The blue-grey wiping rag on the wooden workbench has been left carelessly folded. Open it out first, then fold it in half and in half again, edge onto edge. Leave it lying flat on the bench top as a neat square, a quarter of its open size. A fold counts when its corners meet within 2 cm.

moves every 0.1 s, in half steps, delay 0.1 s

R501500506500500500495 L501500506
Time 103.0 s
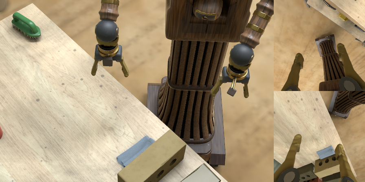C555 R477801483501600500600499495100e488705552 L583813470500600500400500505100e617715528

R506506494496496500500
R515522476492488497486
R529542455486478496500
R541558436480470494490 L501498503
R549568424474466493500
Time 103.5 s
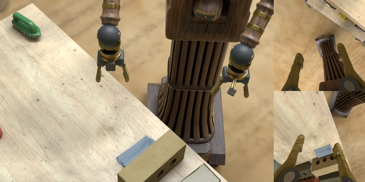C555 R481807476503600494600498506078e486709547 L583813470500600500400500505100e617715528

R552570419472462492490
R553572417472462492500
R554574416472462492490
R554574416470462491500
R554574416470462491490
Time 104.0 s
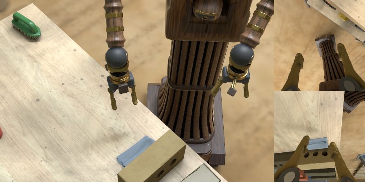C555 R492823458513597478594495533059e481721535 L583813470500600500400500505100e617715528

R553572417470462491500
R552572419472462492494
R549566427474464493500 L500498504
R543556437475468494500
R530538457482478495500
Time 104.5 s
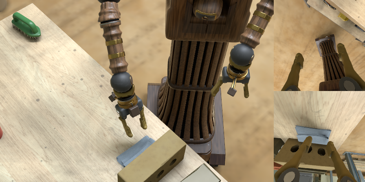C555 R503838441526590466582498557044e477740524 L583813470500600500400500505100e617715528

R516520479
R506506494
hold
hold
hold
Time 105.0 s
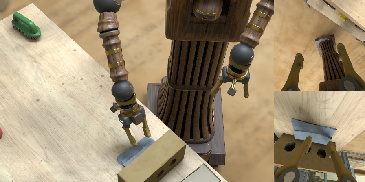C555 R505840438529588463579500561044e476745522 L583813470500600500400500505100e617715528

hold
hold
R500496507
R502496508
hold
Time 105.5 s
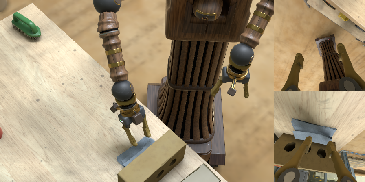C555 R505840438529588463579500561044e476745522 L583813470500600500400500505100e617715528

R501496506
hold
hold
R500516504
R500536504
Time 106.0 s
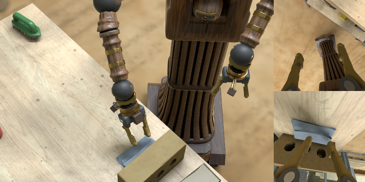C555 R505841438529588463579500561044e476745522 L583813470500600500400500505100e617715528

R501554506
R502554504
R501538506
hold
R501504506
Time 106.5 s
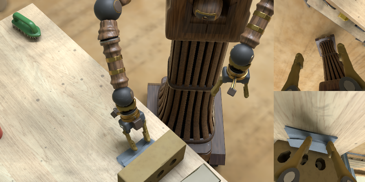C555 R505850438529588463579500561044e476751520 L583813470500600500400500505100e617715528

hold
hold
hold
R500498504
R500502504
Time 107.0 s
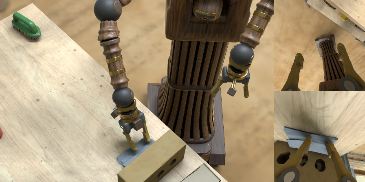C555 R505851438529588463579500561044e476752520 L583813470500600500400500505100e617715528

R500506504
R501508506
R502508504
R502506504
R501498506 L501500506
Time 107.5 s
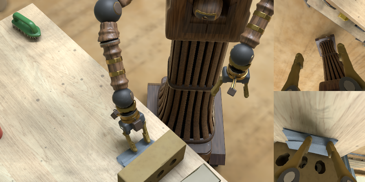C555 R505852438529588463579500561044e476753519 L583813470500600500400500505100e617715528

hold
hold
hold
hold
hold
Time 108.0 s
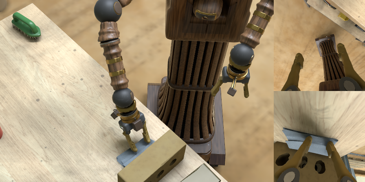C555 R505852438529588463579500561044e476753519 L583814470500600500400500505100e617715528

hold
Re507540485
Re496546491
R501498506e487554494
Re483558496
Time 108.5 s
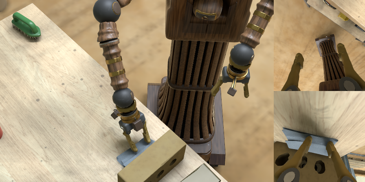C555 R505852438529588463579500561044e474754520 L584814470500600500400500505100e617715528

Re481566497
Re481570497
Re480570501
Re480578501
Re487578499 L501498503
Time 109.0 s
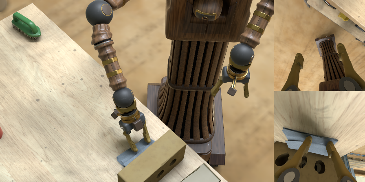C555 R505852438529588463579500562044e467761523 L583813470500600500400500505100e617715528

R498498503
R497500501499502502500
R498500503499508502500e516532486
R499500509499514502500e519516486
R498498518502524501500e524500482
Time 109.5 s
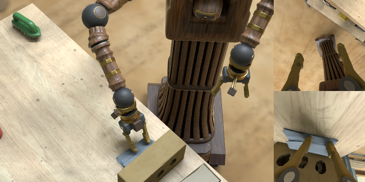C555 R504852438527588462581500558044e464766525 L584813470500600500400500505100e617715528

R499500523502532501500e530486479
R502500527503538502500e538474477
R503500528503540502500e541474476
R502500530503542502500e549474472
R504500531503542502500e552476471
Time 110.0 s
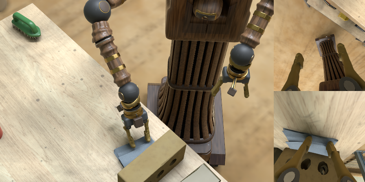C555 R504852442517589458593499536044e468756523 L584814470500600500400500505100e617715528

R504502531503542502500e554480471
R506502532503542502500e553486472
R506502532502542501500
R506502532502542501500
R508502531502542501500
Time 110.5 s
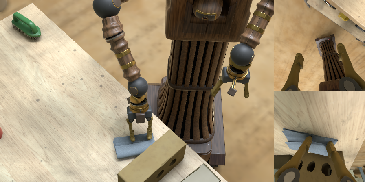C555 R505852447503590457600499507044e477747521 L584814470500600500400500505100e617715528

R508502531503542502500
R510502533503542502500
R512502534504542500500
R513502532503542499500
R513502532503542499500
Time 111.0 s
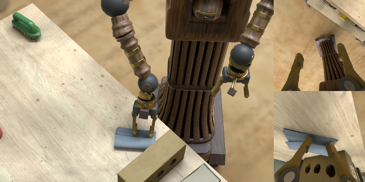C555 R507852452491591459597500477044e484744519 L584814470500600500400500505100e617715528

R516502531503542499500
R516502531503542499500
R518500531503542499500
R520500532503542499500
R523500531504542498500
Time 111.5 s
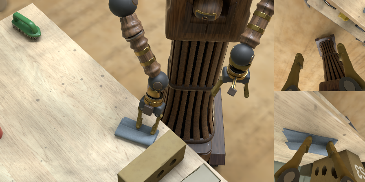C555 R510852456480592465586500449044e491742517 L584814470500600500400500505100e617715528

R523502531504542498500
R523502531504542498500
R524502530501542498500e529532481
R523500527501536498500e519536481
R519500522501528498500e511538483
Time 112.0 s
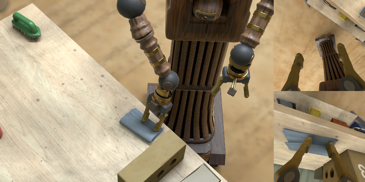C555 R515852461472592474567500426044e496742515 L584814470500600500400500505100e617715528

R513500518501518498500e505536484
hold
hold
hold
hold
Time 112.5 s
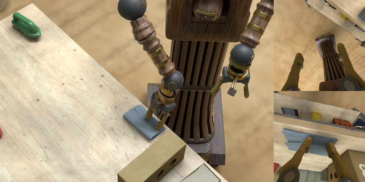C555 R516852463471593477561500421044e496743515 L584814470500600500400500505100e617715528

R500484504 L494500506496504502497
R500468504500498500500 L488500507492510505491
R494456506500488500500 L474504507488516507500
R489454510499478502500 L462508507486518507495
R482464513499468502500 L449514505484520506500
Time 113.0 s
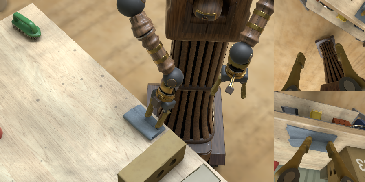C555 R516846463472593475566500425044e494739517 L580814470497600495401497512086e616714529

R479474515499460502500e461498513 L443516504484520506494
R476482515497456501500 L440516504486520507500
R476482515497454501500 L440516504486520507495
R478484517497454501500 L441516503486518507500
R478484517499454502500 L441518503486518507495
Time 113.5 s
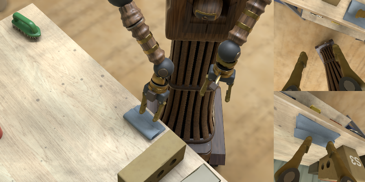C555 R511842465481592466586499448044e485734523 L568818470491599485404495526075e610716530

R478486517499454502500 L441516503486518507500
R480486516499456502500 L445516505487518509500
R485490512497470501500 L462510504491514506500e501540461
R494494510 L480504506e523540453
Le541540448
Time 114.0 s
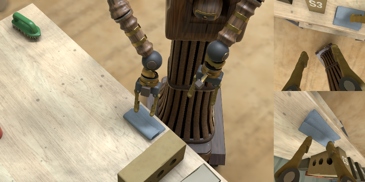C555 R507840467490591461596499473044e477732529 L558821470485597479407493537071e607718528

L501498503499500502500e547542445
R498500506502498501500 L500498504499500502494e548546443
R494498510500488500500 L483502504496504502500e530546450
R487492513499474502500e480516501 L466508505491510504489e501546461
R480488516497462501500 L448514503487516506500
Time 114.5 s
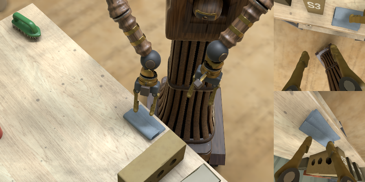C555 R507839468492591460598499479044e475731530 L556822470483596478408493539060e614722523

R475488520499456502500 L440516504486518507495
R477488521499454502500 L439516506486520507500
R480488520499454502500 L442516506486518507500
R485492516497466501500 L458512506488514507500e488546471
L474506507e514550459
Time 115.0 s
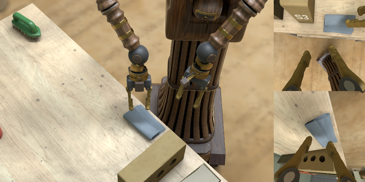C555 R502836470505591459599499510044e467730537 L545826470476593472414493551055e606725523

Le539554447
L500498504e549558441
R502500508502500501500 L500496504500500500495e552564441
R497500512502492501500 L488502507496504502500e537564450
R490498515500476500500 L471508508492510505495e510560462
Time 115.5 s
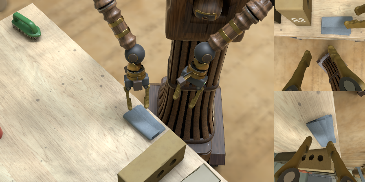C555 R502836471506591459599500514044e466730538 L543826470474592471415493553050e613730516

R486496517500464500500 L459514509490514505500
R483494515497456501500 L448514512490514505497
R483494515497454501500 L448516514490512505500
R486494515496454500500 L451516514490512505496
R485496516497454498500 L453518515490512505500
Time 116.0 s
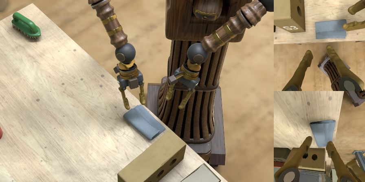C555 R498835472518590461591499542044e460730544 L534830471468589468421494561039e607734517

R485496516498454499500 L451518516491512504496e477554480
R482498517498454499500 L451518516492512505500e486562474
R485496516498452499500 L453518518491512506496e494570468
R485496516498452499500 L456518517491510506500e497574467
R484496518498452499500 L455518519491510506497e497576467
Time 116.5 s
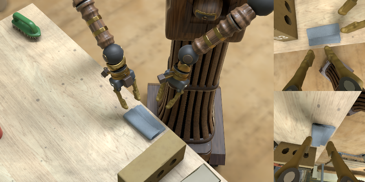C555 R495835475532590469572499569044e446745553 L524834473463586465426496568031e601740515

R482496517497454498500 L453518518492510505500e496580469
R482496517497454498500 L454518516491512504496e496578473
R483496515498454499500 L454520516490512505500e495580475
R483496515497454501500 L454518516490512505496e494578480
R485496516497454501500 L456518517491512506500e491582480
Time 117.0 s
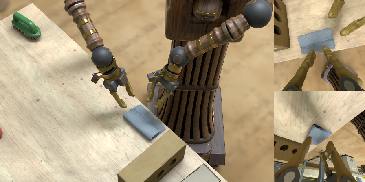C555 R492834477541589480545499589044e441754556 L513838475457583463432498574020e599751512

R484496518498454499500 L456520517492512505500e493580486
R485496516498456499500 L459518516492510505500e488576490
R486496515498464499500 L466516516492508505500e488568492
R490498512500474500500 L478510512e492554495
L489504510496504502497
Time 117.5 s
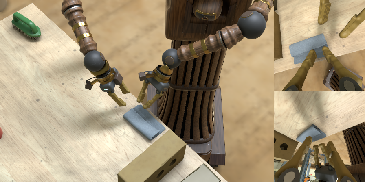C555 R489834479547588491518500598044e441758556 L505842477452579462438500578020e597762511

hold
L503498507500500500497
hold
hold
hold
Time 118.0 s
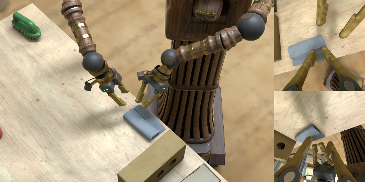C555 R489834479547588493515500599044e441758555 L504842477452579462438500578017e597762511

hold
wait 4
L508526505500496500503e508552491
L514550504500494500503e506570490
L514556504500494500503e503572492
L508542505e499554497
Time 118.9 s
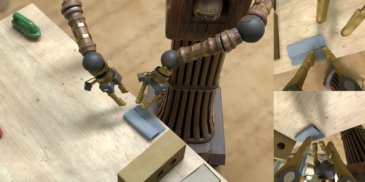C555 R489834479547588493515500599044e441758555 L505847477453579461436500577020e598768510

L505524508
R498496506 L503516507
L503510507
hold
hold
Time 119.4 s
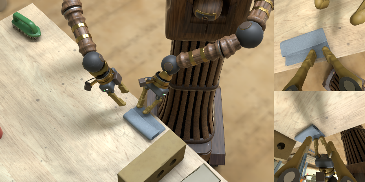C555 R489834479547588493515500599044e441758555 L506852477453579461436500577020e598771510

L503504507
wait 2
L503506507501500498490
L504506505499500497490
L503506507499502497490
L503506507500500500495
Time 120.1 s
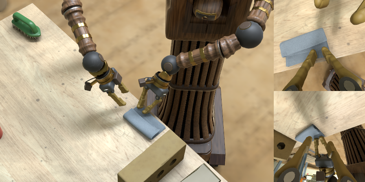C555 R489834479547588493515500599044e441758555 L506852477453579460436500577010e597771510

L503506507500500500495
hold
L504502505
L506492502
L509480494
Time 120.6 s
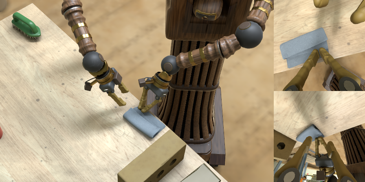C555 R489834479547588493515500599044e441758555 L506852477453579460436500577002e598771510

L514464483
L516452475
L514460478
hold
hold
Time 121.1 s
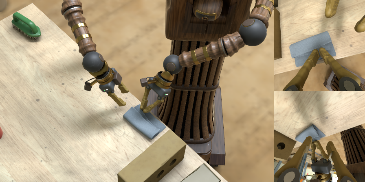C555 R489834479547588493515500599044e441758555 L508845472453579460436500577002e600766509

hold
hold
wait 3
L499492497499500502500
L497484486497500505500
L492474471495502508500e505526496
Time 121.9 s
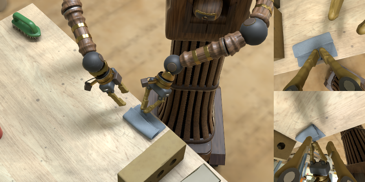C555 R489834479547588493515500599044e441758555 L508844471453579460436500577002e600766509

L489468462492502509500e507530497
L487464454491504511500
L487464454491504511500
L488466459491504511500
L491472470492502509500
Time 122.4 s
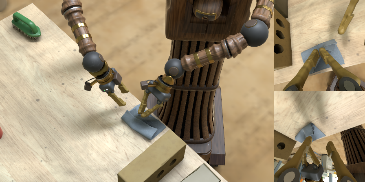C555 R489834479547588493515500599044e441758555 L504838461446573457438500578002e601768508

L495482485
L499490497
hold
hold
hold
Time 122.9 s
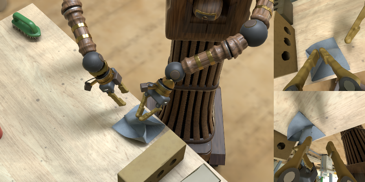C555 R489834479547588493515500599044e441758555 L503835457444570456438500579002e600768508

hold
hold
hold
hold
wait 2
R529518502500494500487
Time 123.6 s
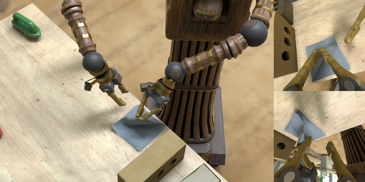C555 R489834479547588493515500599044e441758555 L503835457444570456438500578002e600768508

R557538501500486500475
R579556499500480500500
R579562499499480502500
R558564502
R533562504
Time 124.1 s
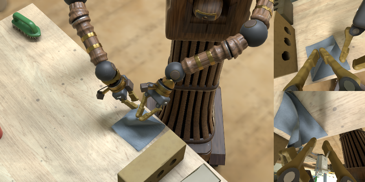C555 R502845478547588498504500600019e447759544 L503835457444570456438500578002e600768508

R512550503
R502534504
R500522504
R500514504
R500508504
